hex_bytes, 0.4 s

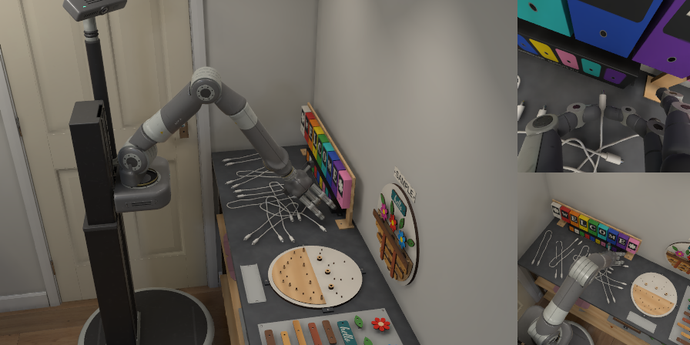R 214 1249 1908, 57 80 19, 43 -10 -90, 4, tips 0 -17 158, 30 97 175, 0 11 160, -30 96 176. Base. Camera 2144, 0 50 86, 100 1 0

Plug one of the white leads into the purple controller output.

7777DA71D67272EA4CFFF8008277E780080E7FE8007BF7D38008127F8800800800
